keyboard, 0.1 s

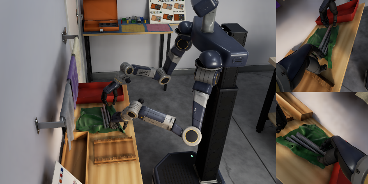R -156 986 1401, 0 99 -17, -94 -6 -35, 25, tips 15 27 125, 21 67 125, 4 67 125, -12 68 122, -27 70 110. L -82 1005 1205, 5 99 15, 83 5 -56, 28, tips 15 -26 125, 21 -68 125, 4 -69 126, -12 -69 122, -28 -71 109. Base. Camera 1057, 1 54 84, 100 -1 0

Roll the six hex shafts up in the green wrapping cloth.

L> d1 w1 q4
